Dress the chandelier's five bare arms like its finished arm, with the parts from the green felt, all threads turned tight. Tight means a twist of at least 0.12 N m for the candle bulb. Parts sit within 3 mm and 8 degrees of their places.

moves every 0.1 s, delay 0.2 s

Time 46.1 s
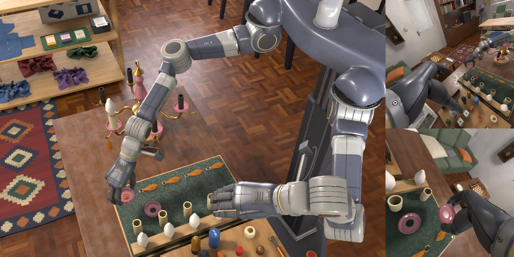C546 R442779446499600500444500417050t515515624i524580626m506579625r490540559l479540554e485710538 L526698382487591540598516495096t515512623i521394624m504394625r487393622l472396602e592720383

R478464529500499500500e498487518
R476466531500498500500r499501499l500501499e499489516
R475468532e499490513
R475471534500499500500e500490513
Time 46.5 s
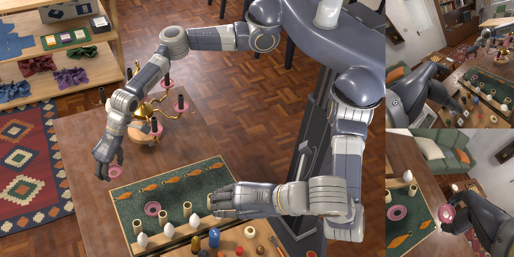C546 R432762458500600500446500416050t515515624i524580626m506579625r491541557l479540552e483703548 L526698382487591540599516495096t515512623i521394624m504394625r487393622l472396602e592720383

R476472536500499500500t500515498r500501499l500501499
R478474538500498500500
R479476540
R482479543500499500500
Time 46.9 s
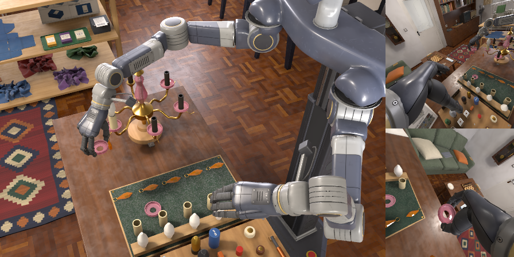C546 R421750473500600500448500414050t515515624i524579626m506579625r490542556l478542551e483698555 L526698382487591540599516495096t515512623i521394624m504394625r487393622l472396602e592720383

R485482546500498500500e503492516
R488487548
R491491550500499500500
R495495551500499499500
